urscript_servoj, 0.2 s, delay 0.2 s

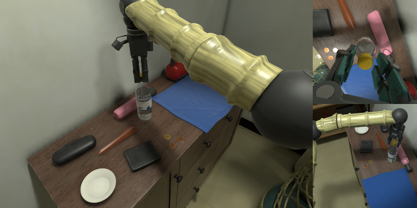R joints 108 16 -101 90 -107 96 114, 424 -863 222, 0 0 -100, -67 -74 0, 44. Torso joints 492. Camera 821 -407 587, -55 -53 -65, -67 74 -3
servoj([1.8805, 0.2744, -1.7598, 1.5658, -1.8638, 1.6701, 1.9895])
rq_move(155)
set_torso([0.492])

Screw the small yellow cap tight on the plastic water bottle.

servoj([1.8877, 0.2737, -1.7671, 1.5630, -1.8677, 1.6748, 1.9903])
rq_move(156)
